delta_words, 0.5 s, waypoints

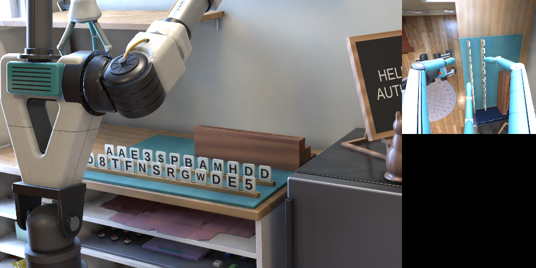R -308 304 1774, -1 98 18, 91 -6 40, 82, tips 0 -46 200, 42 24 200, -42 24 200. Base. Camera 615, -1 27 96, 100 5 0

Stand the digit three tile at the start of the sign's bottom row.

R right 63 down 97 away 37 tipaway 4 cw 69 tipleft 16 close 44t500525500i480489500m520488500 B500500500
